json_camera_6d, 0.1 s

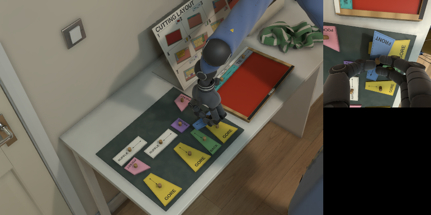R 171 44 1596, 9 66 75, 77 43 -47, 2, tips 0 -14 159, 15 14 160, -15 7 158. Camera 1313, -9 -65 -76
{"arm": {"position": [0.171, 0.044, 1.596], "rotation": [0.628, -0.620, 0.471, 0.774, 0.428, -0.468], "gripper": 0.002, "thumb": [0.000, -0.014, 0.159], "index": [0.015, 0.014, 0.160], "middle": [-0.015, 0.007, 0.158]}}

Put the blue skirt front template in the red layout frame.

{"arm": {"position": [0.193, 0.018, 1.616], "rotation": [0.843, -0.451, 0.293, 0.529, 0.599, -0.601], "gripper": 0.000, "thumb": [0.000, -0.010, 0.156], "index": [0.015, 0.009, 0.158], "middle": [-0.015, 0.007, 0.158]}}
